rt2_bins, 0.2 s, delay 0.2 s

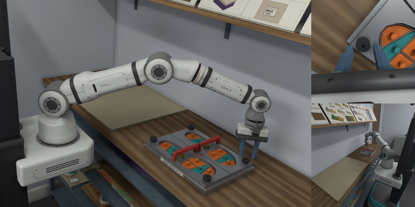R 607 -484 74, 0 0 -100, -72 69 0, 37. Base. Camera -404 -1141 763, 58 71 -41, 79 -60 9

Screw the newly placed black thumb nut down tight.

0 118 128 152 128 128 128 170 128 128 128
